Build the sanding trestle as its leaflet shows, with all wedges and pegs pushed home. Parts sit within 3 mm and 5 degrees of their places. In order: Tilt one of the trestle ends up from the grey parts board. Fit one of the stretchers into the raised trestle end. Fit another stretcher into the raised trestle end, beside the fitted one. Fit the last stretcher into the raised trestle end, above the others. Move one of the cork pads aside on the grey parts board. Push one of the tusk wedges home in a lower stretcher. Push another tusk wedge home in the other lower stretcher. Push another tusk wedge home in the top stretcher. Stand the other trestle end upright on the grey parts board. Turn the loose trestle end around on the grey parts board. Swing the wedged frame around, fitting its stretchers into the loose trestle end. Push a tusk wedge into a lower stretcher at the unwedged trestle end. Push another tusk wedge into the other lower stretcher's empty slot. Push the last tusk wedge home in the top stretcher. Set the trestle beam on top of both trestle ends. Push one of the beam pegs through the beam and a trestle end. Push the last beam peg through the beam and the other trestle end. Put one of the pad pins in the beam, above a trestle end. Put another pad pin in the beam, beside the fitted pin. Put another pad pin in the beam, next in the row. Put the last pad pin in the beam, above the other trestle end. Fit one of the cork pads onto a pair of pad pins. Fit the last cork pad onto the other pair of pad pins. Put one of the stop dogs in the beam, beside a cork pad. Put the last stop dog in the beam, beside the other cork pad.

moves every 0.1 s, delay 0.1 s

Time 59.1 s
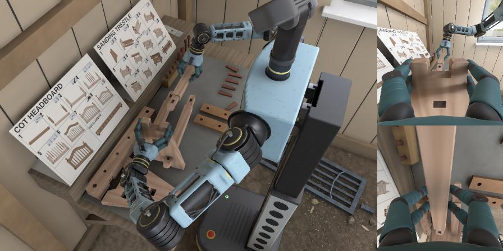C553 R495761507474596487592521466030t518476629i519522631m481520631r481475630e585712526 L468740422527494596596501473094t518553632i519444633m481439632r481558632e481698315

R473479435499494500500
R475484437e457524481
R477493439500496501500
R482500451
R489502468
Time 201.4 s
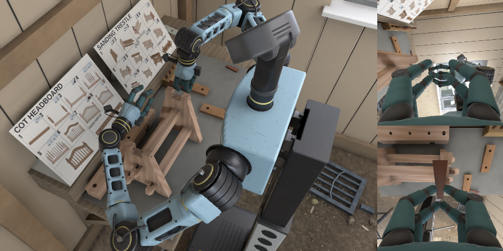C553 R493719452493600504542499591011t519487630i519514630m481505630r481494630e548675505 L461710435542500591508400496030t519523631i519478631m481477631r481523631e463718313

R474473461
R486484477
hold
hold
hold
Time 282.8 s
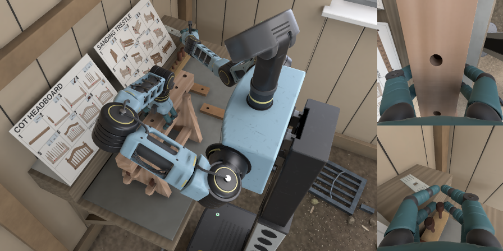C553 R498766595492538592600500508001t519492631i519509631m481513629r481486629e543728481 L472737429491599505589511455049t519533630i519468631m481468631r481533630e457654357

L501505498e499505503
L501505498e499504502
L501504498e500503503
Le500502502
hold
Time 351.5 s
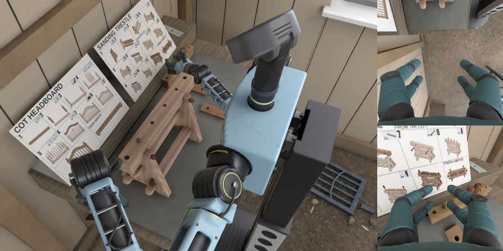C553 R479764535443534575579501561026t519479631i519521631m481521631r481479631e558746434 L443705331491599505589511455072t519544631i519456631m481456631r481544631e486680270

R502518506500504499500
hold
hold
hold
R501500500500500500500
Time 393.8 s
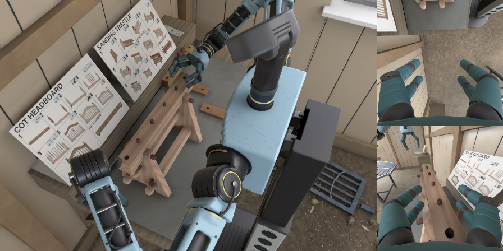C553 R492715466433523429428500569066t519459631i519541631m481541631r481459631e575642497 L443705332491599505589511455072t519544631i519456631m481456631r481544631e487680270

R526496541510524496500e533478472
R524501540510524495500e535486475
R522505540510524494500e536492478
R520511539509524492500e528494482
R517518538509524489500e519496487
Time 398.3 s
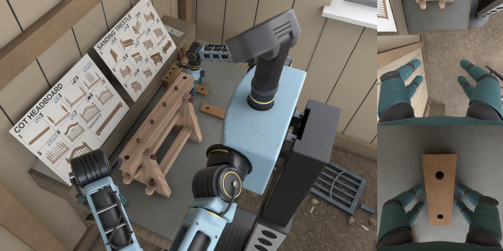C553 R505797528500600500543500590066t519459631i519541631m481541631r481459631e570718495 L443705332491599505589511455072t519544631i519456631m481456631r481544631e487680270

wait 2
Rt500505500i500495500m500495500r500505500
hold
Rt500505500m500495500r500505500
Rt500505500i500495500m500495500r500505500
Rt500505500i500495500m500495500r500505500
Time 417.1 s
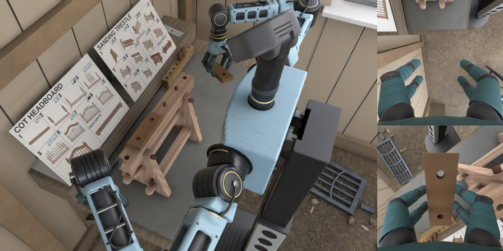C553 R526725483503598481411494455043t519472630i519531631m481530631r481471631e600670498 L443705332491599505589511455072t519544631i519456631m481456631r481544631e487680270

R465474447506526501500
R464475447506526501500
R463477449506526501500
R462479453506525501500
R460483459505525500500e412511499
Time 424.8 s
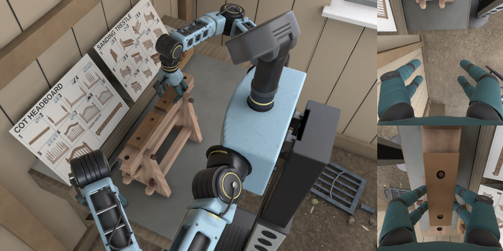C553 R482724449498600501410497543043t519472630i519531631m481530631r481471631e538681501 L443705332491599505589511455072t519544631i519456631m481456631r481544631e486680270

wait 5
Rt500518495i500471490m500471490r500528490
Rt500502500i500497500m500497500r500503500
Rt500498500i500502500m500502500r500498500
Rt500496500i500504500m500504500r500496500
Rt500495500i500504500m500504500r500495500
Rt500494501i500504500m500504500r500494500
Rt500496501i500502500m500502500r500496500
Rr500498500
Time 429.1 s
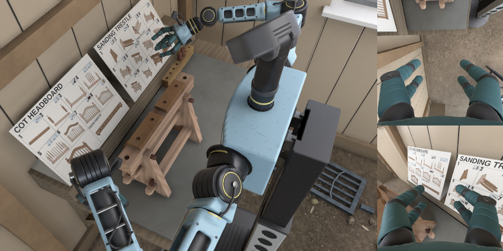C553 R469707498411539476480513597057t519463631i519537631m481536631r481464631e594675502 L443705332491599505589511455072t519544631i519456631m481456631r481544631e486680270

R501529542496526507500
R502530542496526507500
R503531541497526506500
R505531540498526506500
R508533538499526504500
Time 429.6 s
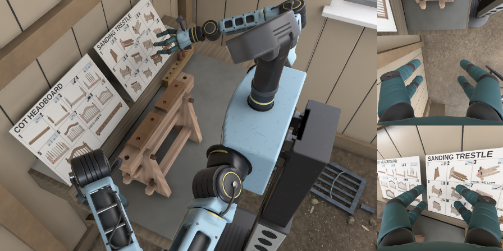C553 R469720516405529509515518597057t519463631i519537631m481536631r481464631e593678502 L443705332491599505589511455072t519544631i519456631m481456631r481544631e486680270

R512535536501527503500
R515536533502527501500
R518536531504527499500
R520536529505527497500
R521536528505527496500
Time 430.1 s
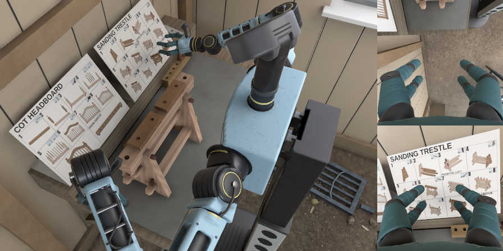C553 R474733531413526542547518587057t519463631i519537631m481536631r481464631e588682504 L443705332491599505589511455072t519544631i519456631m481456631r481544631e486680270

R521536527505526496500
R520536527506526497500
R520537527506526497500
R520536527506526497500
R520536527506526496500
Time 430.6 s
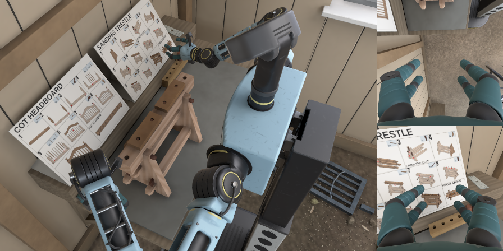C553 R483747544434525571574509566057t519463631i519537631m481536631r481464631e581691505 L443705332491599505589511455072t519544631i519456631m481456631r481544631e486680270

R519536527505527496500
R517537528505525497500e465529497
R512539531504522497500
R506534528503516498500
R502523519502510499500
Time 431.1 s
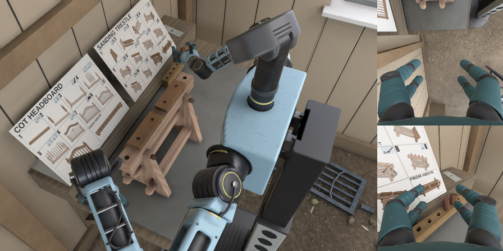C553 R490761556461521590592501539057t519463631i519537631m481536631r481464631e569702503 L443705332490599505589511455072t519544631i519456631m481456631r481544631e486680270

hold
hold
hold
hold
hold
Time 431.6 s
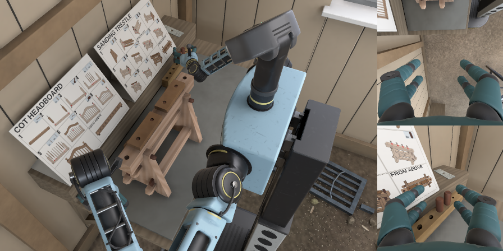C553 R491766560467520592594500533057t519463631i519537631m481536631r481464631e566704503 L443705332491599505589511455072t519544631i519456631m481456631r481544631e487680270

hold
hold
R499499499
R499499499
hold
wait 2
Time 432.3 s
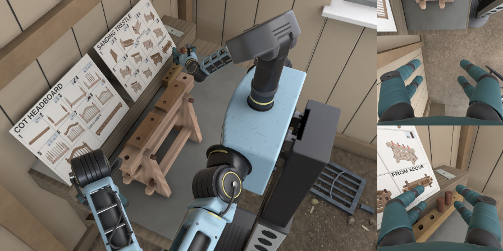C553 R490766560467521592594500533057t519463631i519537631m481536631r481464631e566704502 L443705332491599505589511455072t519544631i519456631m481456631r481544631e487680270

hold
Re504507497
Re508513494
R501500499e512519491
Re514522489
Re514524487
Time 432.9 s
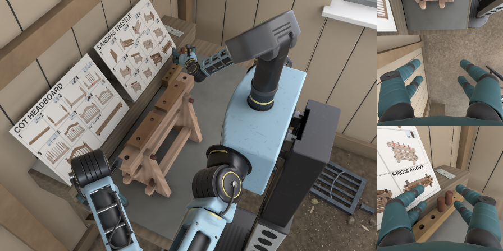C553 R489766559467521592594500534057t519463631i519537631m481536631r481464631e568707501 L443705332491599505589511455072t519544631i519456631m481456631r481544631e487680270

Re514525485
R501499500e513527482
Re512529479
Re511531476
Re509532473
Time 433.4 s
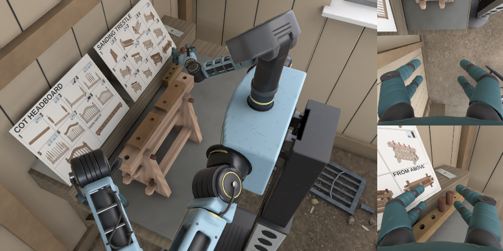C553 R489766559467521592594500534057t519463631i519537631m481536631r481464631e573717495 L443705332491599505589511455072t519544631i519456631m481456631r481544631e486680270

Re507534469
R504499501e504530471
Re502520479
hold
hold
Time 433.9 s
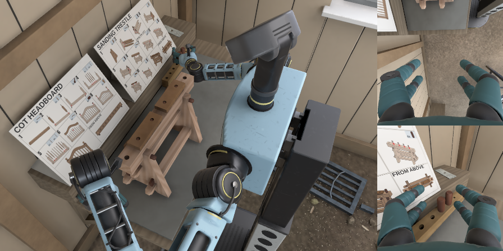C553 R490766560467521592594500534057t519463631i519537631m481536631r481464631e576728485 L443705332491599505589511455072t519544631i519456631m481456631r481544631e486680270

hold
hold
Rt500504500i500497500m500496500r500504500
Rt500506500i500494500m500495500r500505500
Rt500511498i500482497m500482497r500518497
Rt500505500i500495500m500495500r500505500
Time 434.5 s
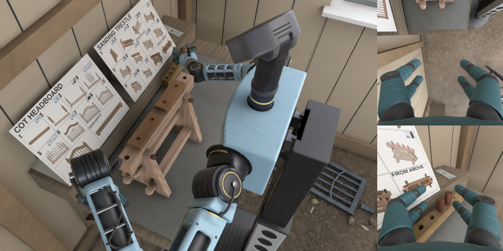C553 R490766560467521592594500533049t519468631i519533631m481533631r481467631e576729484 L443705332491599505589511455072t519544631i519456631m481456631r481544631e486680270

Rt500504500i500495500m500496500r500504500
Rt500509499i500487497m500488497r500512498
Rt500501501i500499501m500499501r500501501
Rt500499501i500502501m500502501
R501500500t500497501
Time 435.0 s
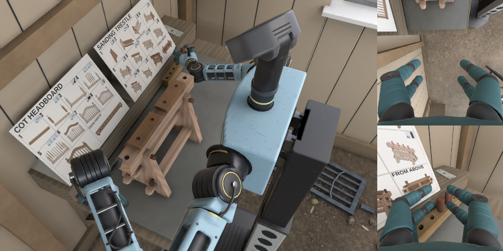C553 R490766560467521592594500534029t519476631i519521630m481521630r481479630e576729484 L443705332491599505589511455072t519544631i519456631m481456631r481544631e486680270

R499506508
R496514517
R494521524
R492523525
R494519519
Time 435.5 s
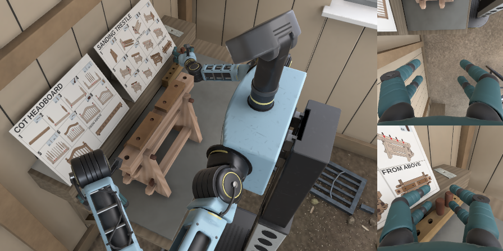C553 R488771566467520592594500533035t519474631i519525631m481525631r481475631e569730484 L443705332491599505589511455072t519544631i519456631m481456631r481544631e486680270

R497512512
hold
hold
hold
hold
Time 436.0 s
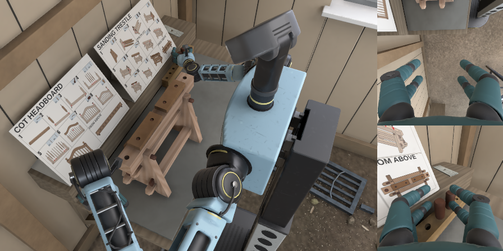C553 R487774569467521592594500534035t519474631i519525631m481525631r481475631e566730483 L443705332491599505589511455072t519544631i519456631m481456631r481544631e487680270

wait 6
R502499500
hold
hold
hold
Rt500505500i500494500m500495500r500505500
R500499499
Rt500505500i500494500m500495500r500505500
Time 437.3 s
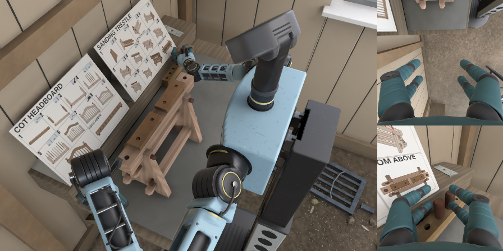C553 R487774569467521592594500534030t519477631i519523631m481523631r481477631e566730484 L443705332491599505589511455072t519544631i519456631m481456631r481544631e487680270

Rt500505500i500494500m500495500r500505500
Rt500505500i500494500m500495500r500505500
Rt500505500i500494500m500495500r500505500
Rt500505500i500494500m500499500r500501500
Rt500505500i500494500
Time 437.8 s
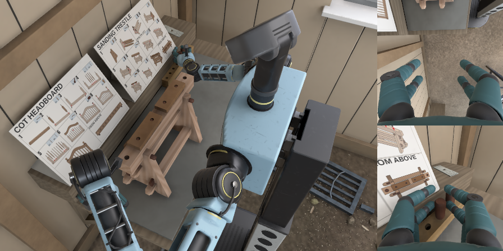C553 R487774569467521592594500534012t519485631i519513631m481519632r481482632e566730484 L443705332491599505589511455072t519544631i519456631m481456631r481544631e487680270

Rt500505500i500494500m500500499r500500499
Rt500505500i500494500
Rt500505500i500494500
Rt500505500
Rt500503498i500495497m500494498r500506498
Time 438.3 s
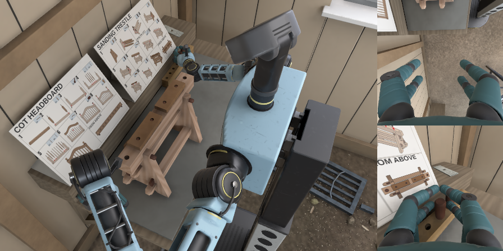C553 R487774569467521592594500534000t519492631i519506632m481519631r481481631e566730483 L443705332491599505589511455072t519544631i519456631m481456631r481544631e487680270

Rt500512493i500481489m500479492r500521492
R501497500t500507496i500488493m500487496r500513496
R501486500t500501499i500497498m500496499r500504499
R501472500
R500461499500499500500t500500499
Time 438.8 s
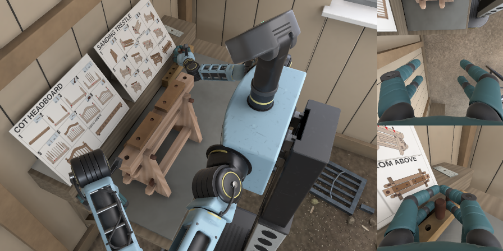C553 R487772569467521592594500533000t519493630i519505631m481518631r481482631e566730484 L443705332491599505589511455072t519544631i519456631m481456631r481544631e487680270

R499455496500498501500
R495452488500493503500e527483514
R491449479500487505500t500502500i500497499
R487450469499482508500
R484451463499478509500
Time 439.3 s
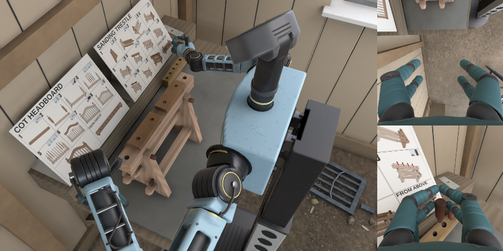C553 R485753564457520588590504543000t519492630i519505630m481518631r481482631e578723489 L443705332491599505589511455072t519544631i519456631m481456631r481544631e486680270

R483452459498476510500
R482453458498476511500
R481453458498475511500
R481454458498475511500
R481454459499475511500
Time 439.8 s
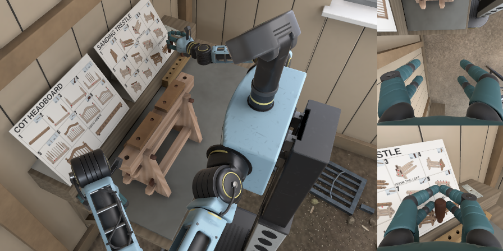C553 R478736550432515572574516566000t519492630i519505631m481518631r481482631e588715493 L443705332491599505589511455072t519544631i519456631m481456631r481544631e486680270

R481454458498475511500
R481454459498475511500t500502499i500496498
R481453459498475512500e508487503
R481454459498475512500e504491502
R482454459499475511500e501494502
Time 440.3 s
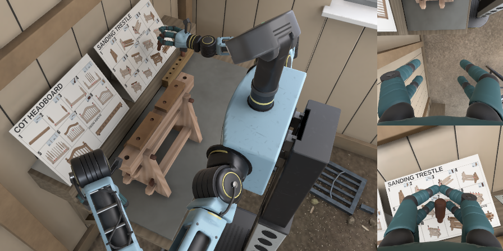C553 R470719533411505546546527585000t519492630i519505630m481518631r481482631e593707495 L443705332491599505589511455072t519544631i519456631m481456631r481544631e486680270

R482454459499475511500e497500501
R482454460499475511500
R481454460498475511500
R481454460498475511500i500497499
R481454459498475511500
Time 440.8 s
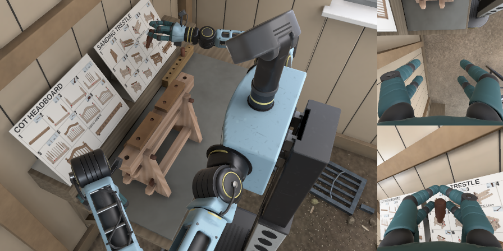C553 R462701517402492516512533594000t519492630i519505630m481518631r481482631e592706496 L443705332491599505589511455072t519544631i519456631m481456631r481544631e486680270

R481454459498475511500
R481455459498475511500
R481455458498475511500
R481457452500475510500
R482462446501475509500
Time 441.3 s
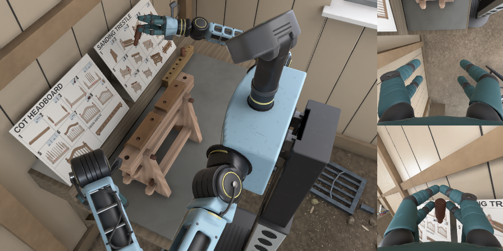C553 R453682498405477481474534590000t519492630i519505631m481518631r481482631e579713497 L443705332490599505589511455072t519544631i519456631m481456631r481544631e486680270

R485471438503477506500
R489482432505479504500
R494494428508483501500
R497504427510486498500
R500511426511489497500
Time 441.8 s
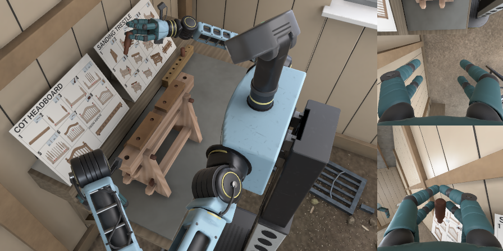C553 R448675472414475455450526582000t519492630i519505631m481518631r481482631e568714498 L443705332491599505589511455072t519544631i519456631m481456631r481544631e487680270

R501515426512490496500
R502517426512491495500
R502517427512491495500
R502517430512492495500e478459517
R502516434511492496500e472447517
